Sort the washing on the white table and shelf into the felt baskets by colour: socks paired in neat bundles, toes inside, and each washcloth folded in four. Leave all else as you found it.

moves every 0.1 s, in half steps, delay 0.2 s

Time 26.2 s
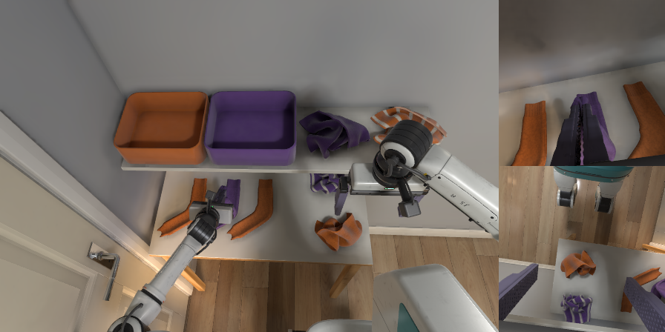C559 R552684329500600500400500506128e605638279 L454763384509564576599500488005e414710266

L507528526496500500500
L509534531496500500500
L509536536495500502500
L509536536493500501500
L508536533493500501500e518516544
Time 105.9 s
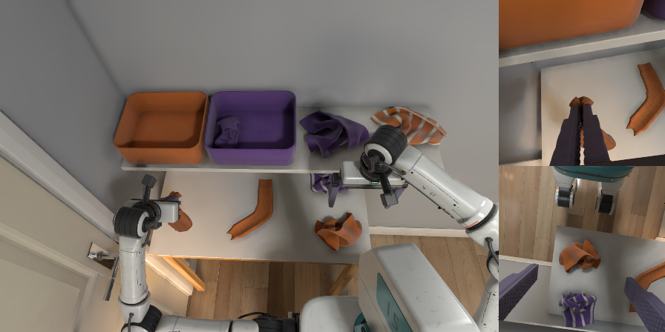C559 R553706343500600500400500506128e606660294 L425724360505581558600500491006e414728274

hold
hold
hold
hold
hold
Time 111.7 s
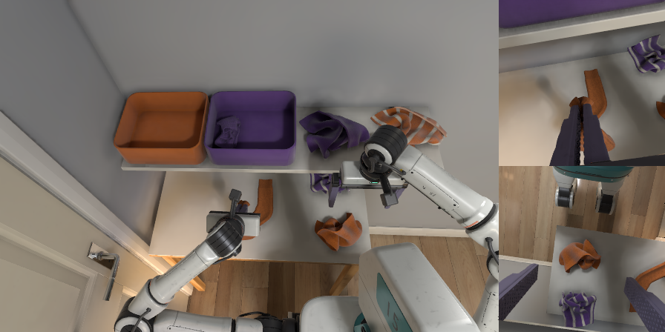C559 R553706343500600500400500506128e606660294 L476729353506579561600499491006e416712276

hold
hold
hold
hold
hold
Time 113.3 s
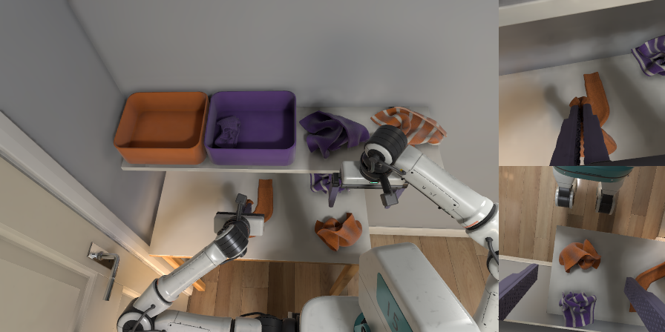C559 R553706343500600500400500506128e606660294 L478743361506574567600500491006e415718277

L514536536510500498500
L514536536510500498500
L513536537509500500500
L513536537507500499500
L514536536507500499500
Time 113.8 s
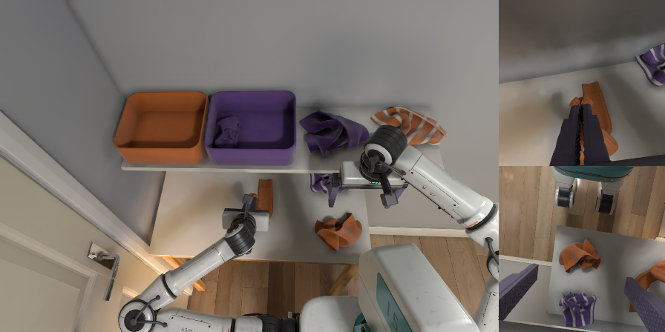C559 R553706343500600500400500506128e606660294 L481754372506568573600500491006e416716281

L514532531
L512528526504502500500
L507520521
L506514516503500499500e504500515
L503508508
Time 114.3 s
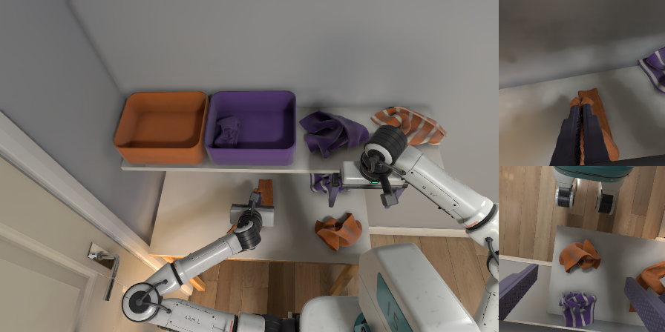C559 R553706343500600500400500506128e606660294 L485762380507565576600500490006e418711287

hold
hold
hold
hold
L503508508
L507518519498500499500
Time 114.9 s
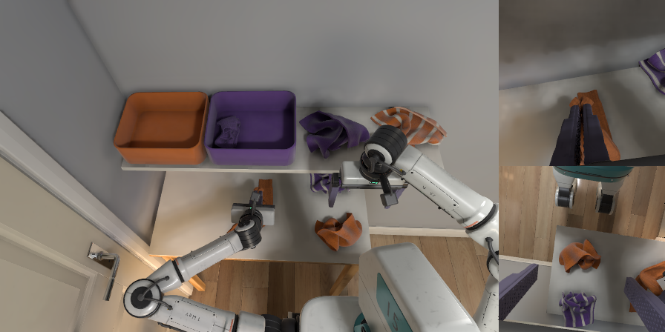C559 R553706343500600500400500506128e606660294 L485763381507565576600500491006e418711288

L508528529496500500500
L508534535496500500500
L508536535496500500500
L508536535493500501500
L508536535493500501500
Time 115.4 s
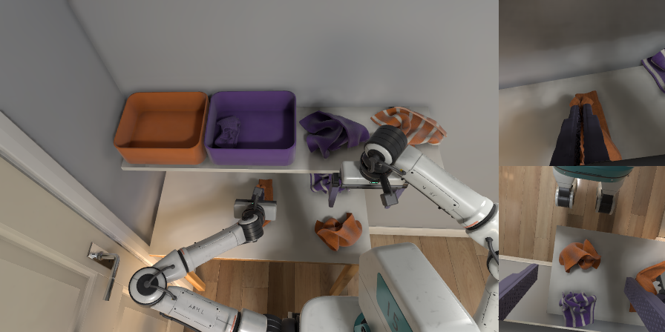C559 R553706343500600500400500506128e606660294 L487770388507567574600500491006e423706297

L508538535491500500500
L506538534491500500500
L507536532490500502500
L507534528488500501500
L506530525488500501500
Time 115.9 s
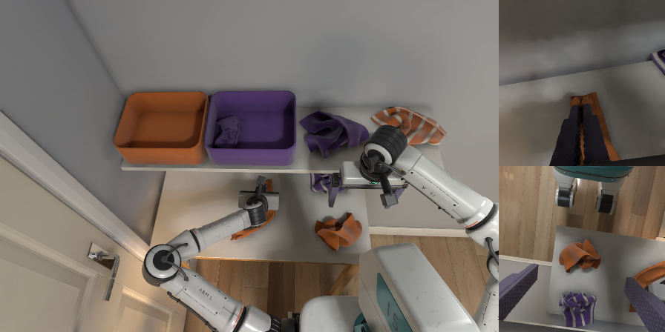C559 R553706343500600500400500506128e606660294 L489780397506573568600500491006e432702309

L504522520491500500500
L502514514494500499500
L501508507
hold
hold
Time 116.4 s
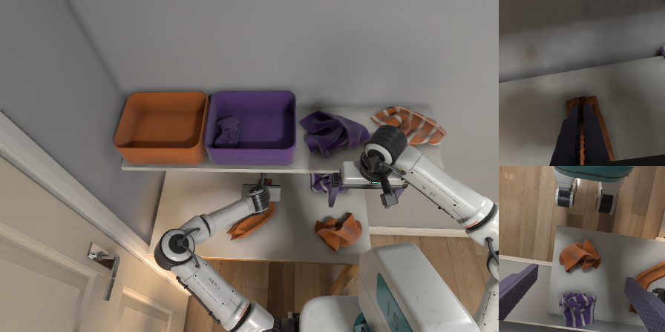C559 R553706343500600500400500506128e606660294 L490787403506579561600500491006e437702315

hold
L500500500500500500520
hold
hold
hold
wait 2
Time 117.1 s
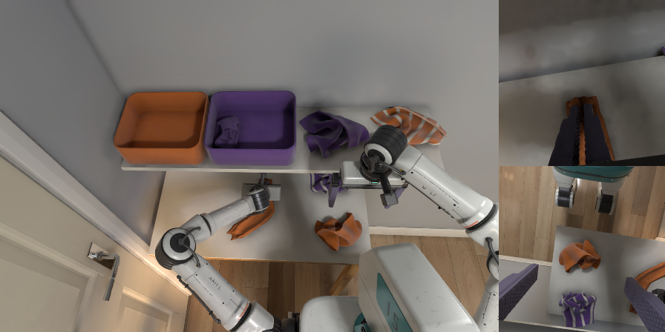C559 R553706343500600500400500506128e606660294 L490787403506579562600500491026e437702315

L501500498499500502539
hold
hold
hold
hold
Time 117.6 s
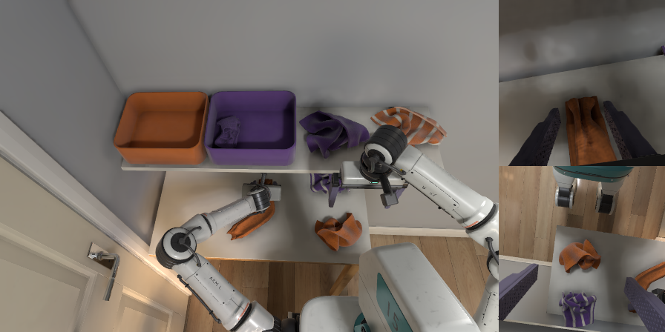C559 R553706343500600500400500506128e606660294 L490787403505579561600500491065e437701315

hold
L497486492503500499500
L496472480507500499500
L490464466510500498500
L483462456510500498500
L476468448
L472476442
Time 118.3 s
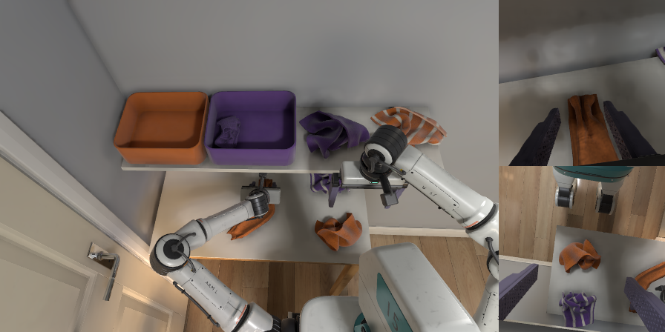C559 R553707343500600500400500506128e606660294 L489781397506575566600500491065e430702306

L471482440
L471482440
L471482441
L469482440497500501500
L465490439490498502500
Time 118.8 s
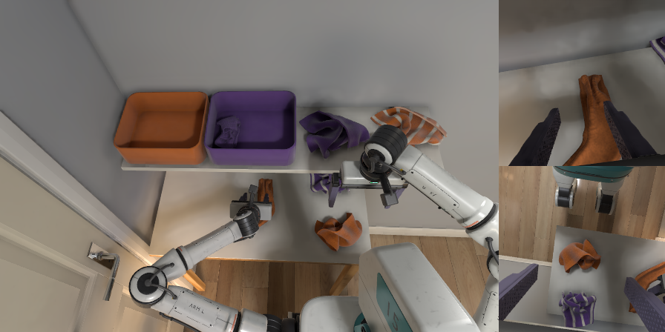C559 R553706343500600500400500506128e606660294 L481774381507574567600499491065e418711288

L463500438481496502497
L464504445481496502500
L468504451481496502500
L474504461486496502500
L480502473490498502500
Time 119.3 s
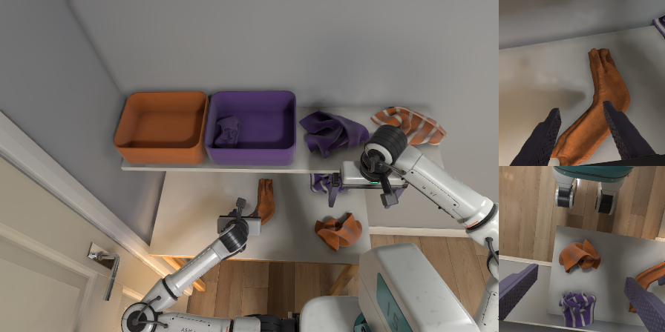C559 R553706343500600500400500506128e606660294 L472772365505581559600499493062e414730275

L489500486493498501500
L495500496
hold
hold
hold
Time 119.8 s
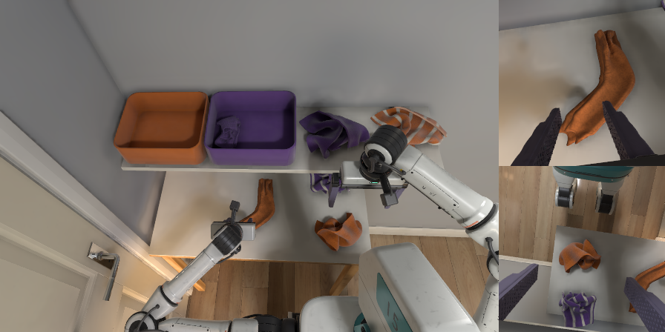C559 R553706343500600500400500506128e606660294 L469773360503585553600500495062e414734274

hold
L498502499498498499500
L496504500496496498500
L494506499495494496500
L492508498495492496500
L487510498494490495500e503510504
L487510498492488494500e503512508
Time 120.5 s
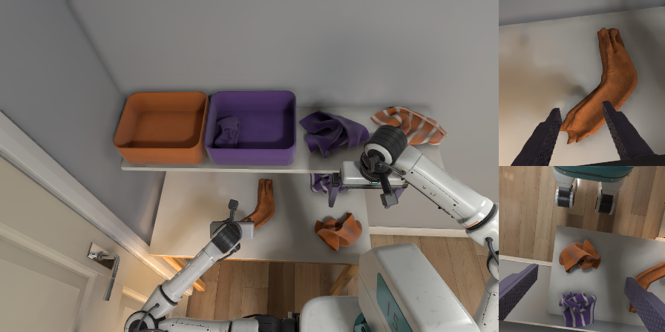C559 R553706343500600500400500506128e606660294 L468774360503586551600497498062e414733274

L489510499491486491500e500512504
L488514497489486490500e502510505
L489516495487486489500e502510505
L491514496486484491500e504508515
L493514497486484491500e505508518
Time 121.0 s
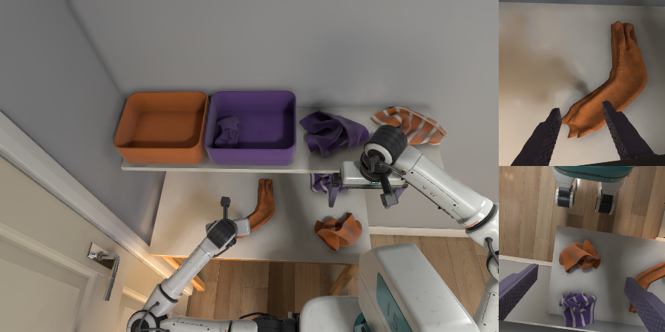C559 R553706343500600500400500506128e606660294 L464777359504590543599490511062e414737276

L495514497486486491500e504508515
L495514496485486490500e505508518
L498512495484486492500e504508520
L500512496486486493500e503504517
L500510496486486493500e506504521
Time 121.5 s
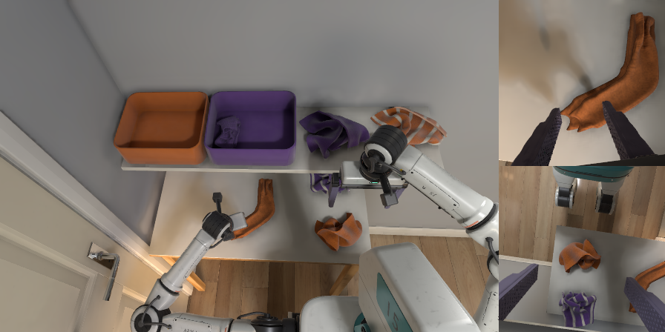C559 R553707343500600500400500506128e606660294 L463781358507595531595484527062e415739280

L499508497485488495500e505502522
L501506498487490496500e504498520
L499504497486490498500e504498520
L500502496487490498500e507494523
L499500497489490499500e506492521
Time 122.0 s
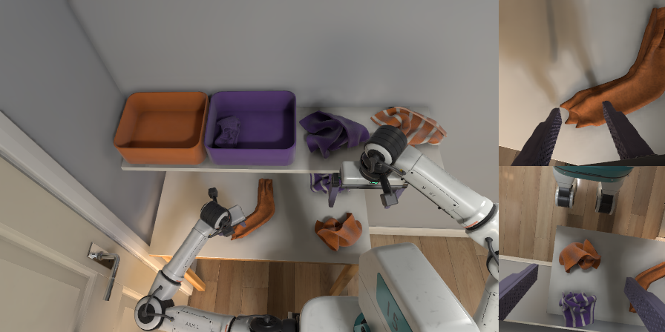C559 R553706343500600500400500506128e606660294 L463783357509598518590484540062e416739286

L499498497489492499500e505492518
L498498499491492500500e504492515
L496498498493494501500
L496498498493496501500e502494510
L498498499495496502500
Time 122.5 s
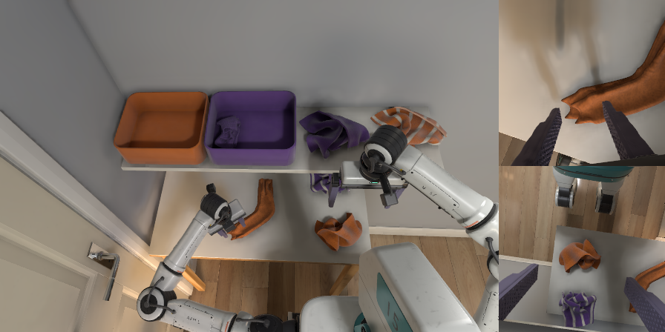C559 R553706343500600500400500506128e606660294 L462783357508599509586489550062e418738291

L498498499497496501500
L498500499497498501500e499492502
Le498492499
L500498500
hold
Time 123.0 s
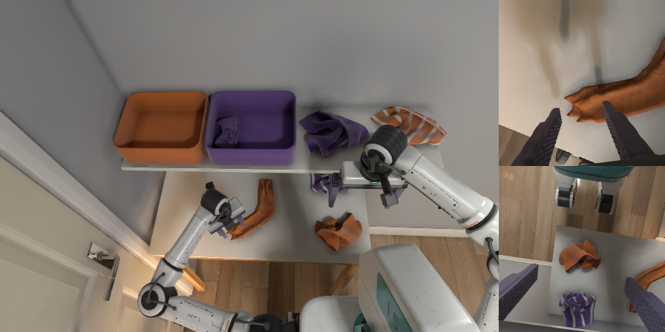C559 R553707343500600500400500506128e606660294 L462783356507600505585491552062e418736292

hold
hold
L500508500
L500514500500500500497
L500520500
L500524500
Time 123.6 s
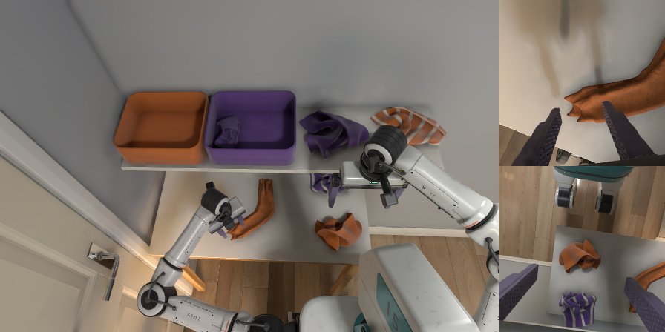C559 R553706343500600500400500506128e606660294 L462784356507600505585491552062e418736292

L500524500
L500524500
L500520500
L500514500
L500508500
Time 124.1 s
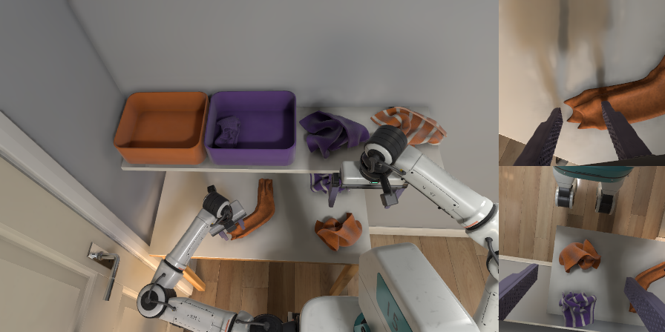C559 R553706343500600500400500506128e606660294 L462790356507600504585492552059e417737291

L500502500500500500497
hold
hold
hold
hold
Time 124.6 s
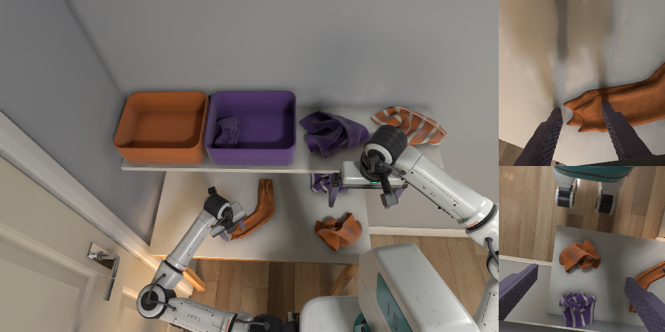C559 R553706343500600500400500506128e606660294 L462791356507600505585492552056e417737290

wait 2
L504502502500500500497
L506502505
L508500506501500498497
L508500506
L507502503502500496497
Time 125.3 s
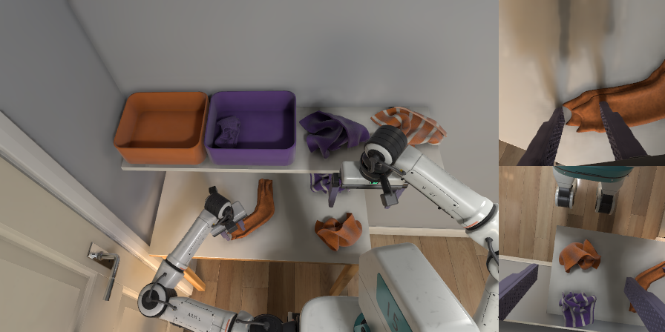C559 R553706343500600500400500506128e606660294 L463791357507600505585491552050e418737291

L507502503
L509502504502500496497
L510502507503500495500
L508502506503500495497
L508502506504500495500
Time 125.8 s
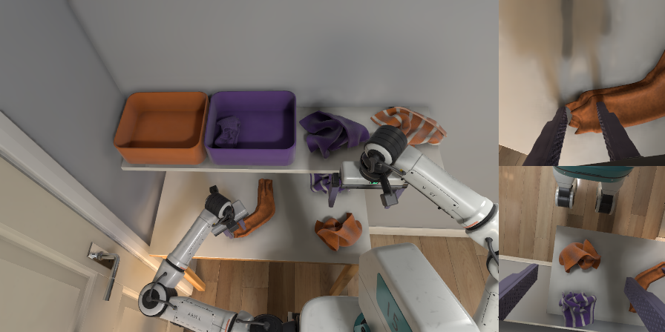C559 R553706343500600500400500506128e606660294 L464791358510599506584488552044e418738291

L508502506504500495497
L509502504
L505502503502500496497
hold
L502502501501500498497
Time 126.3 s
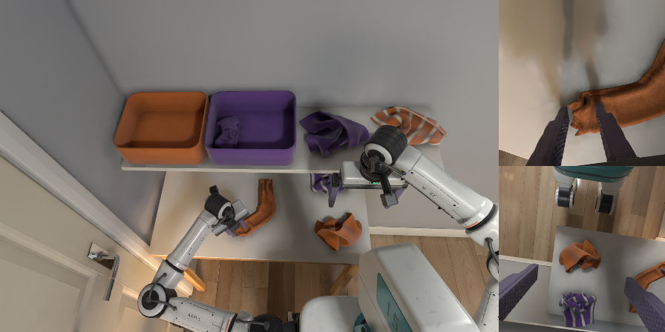C559 R553707343500600500400500506128e606660294 L466791359513599508584485552036e418738291

hold
L500502500500500500497
hold
L500502500500500500497
hold
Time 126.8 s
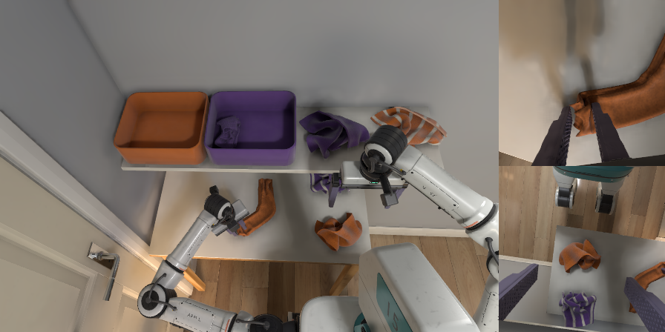C559 R553706343500600500400500506128e606660294 L466791359513599508584485552030e418737291

L500502500500500500497
hold
L500500500500500500497
hold
L500500500500500500497
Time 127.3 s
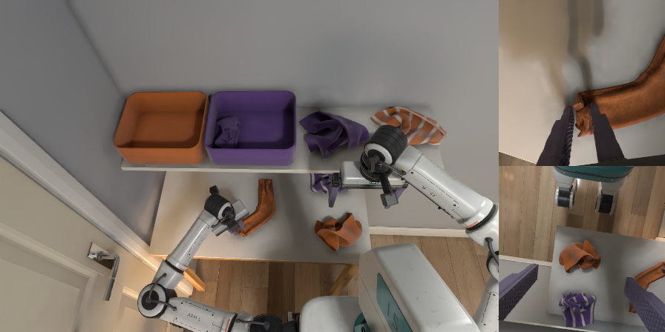C559 R553706343500600500400500506128e606660294 L466791359513599508584485552021e418738291

hold
L498500499500500500497
hold
L500502500500500500497
hold
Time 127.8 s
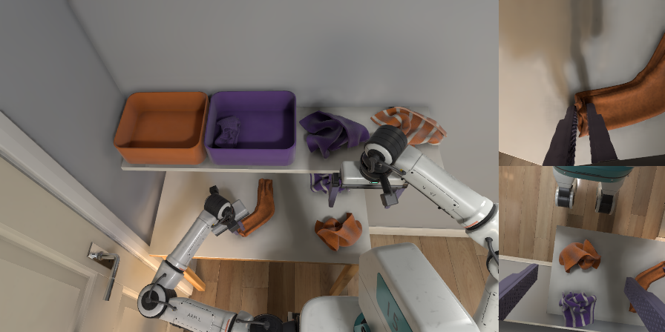C559 R553706343500600500400500506128e606660294 L466791359513599508584484552016e418737291

L500500500500500500497
L500500500
L500502500500500500497
hold
hold
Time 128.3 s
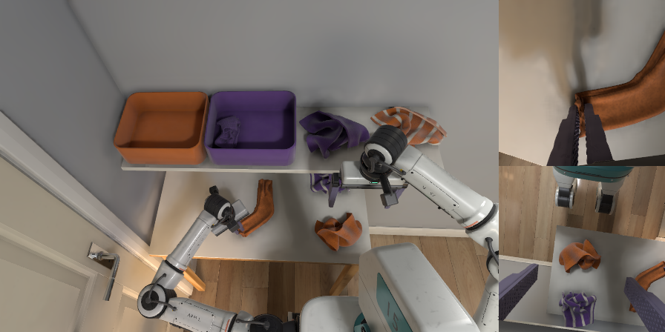C559 R553706343500600500400500506128e606660294 L466791359513599509584484552006e418737291

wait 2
L500500500500500500508
L500496500
L504488502502496501500
L509478504506494501500
L514470509510490503500
L519468511511488505500
